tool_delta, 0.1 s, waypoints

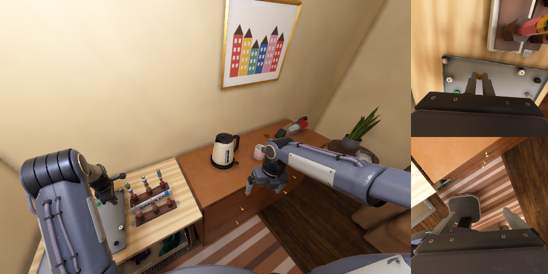R 232 505 317, 1 100 0, 100 -1 5, 110. L -478 701 380, -1 100 1, 51 1 -86, 13. Base. Camera 1568, 0 60 80, 100 0 0

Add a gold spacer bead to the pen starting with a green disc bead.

R500500500500500500500 L476527440499499475487 B500500500
